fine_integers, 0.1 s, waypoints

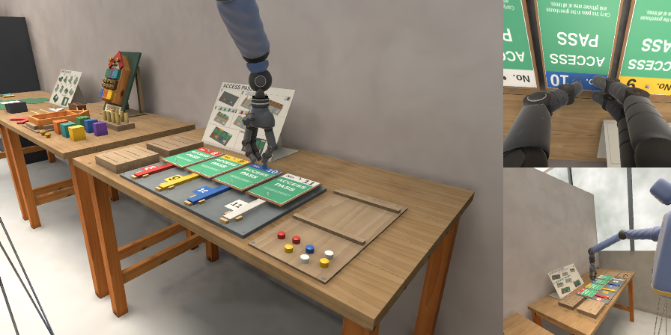R 907 -255 55, 0 0 -100, -8 100 0, 15, tips 0 -20 176, 15 18 178, -15 18 178. Base. Camera 112 -1089 444, 63 70 -35, 74 -67 -1
90711,-25522,5516,1292,-31359,39,1537,0,-1954,17650,1517,1825,17827,-1517,1841,17829,0,0,0

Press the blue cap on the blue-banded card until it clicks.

90627,-25491,4738,1303,-31349,-24,1451,0,-1893,17657,1517,1824,17855,-1517,1778,17821,1,1,-1
